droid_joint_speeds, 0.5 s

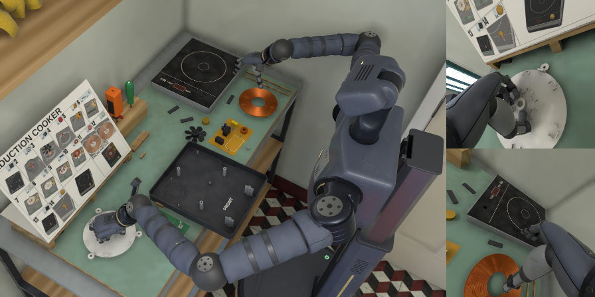R joints -21 81 16 124 49 -68 57, 449 -429 964, 0 0 -100, 94 -34 0, 96, tips 15 -12 123, 21 106 124, 4 106 125, -13 107 122, -28 104 102. L joints 68 40 -85 72 41 -57 68, 682 292 840, 0 0 -100, -94 -33 0, 16, tips 17 -25 106, 17 -69 108, 7 -44 74, -10 -41 66, -22 -39 60. Torso joints 713. Base. Camera 222 911 2253, 13 -60 -79, -95 -31 8

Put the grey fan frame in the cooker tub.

[0.00, 0.00, 0.00, 0.00, 0.00, 0.00, 0.00, 0.00, 0.000, 0.000, 0.000, 0.000, 0.000, 0.000, 0.000, 0.000, 0.000, 0.000, 0.000, 0.000, 0.000, 0.000, 0.000, 0.00, 0.00, 0.00, 0.00, 0.00, 0.00, 0.00, 0.89, 0.001, -0.002, 0.000, 0.001, 0.014, 0.000, 0.000, 0.000, 0.000, 0.000, 0.000, 0.000, 0.000, 0.000, 0.000, 0.000, 0.000, 0.000, 0.000]
